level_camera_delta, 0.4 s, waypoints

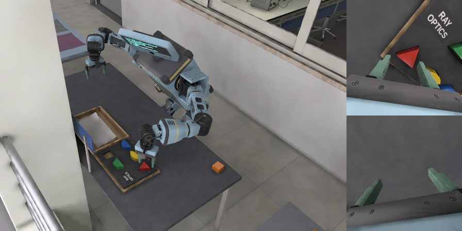R -442 1230 1850, 0 100 -1, 78 0 62, 110. L -61 1286 1140, 1 100 0, -92 1 38, 64. Base. Camera 2153, 4 64 76, 100 -6 0

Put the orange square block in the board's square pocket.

R501499501499500501501 L590470510499499500503 B501500500
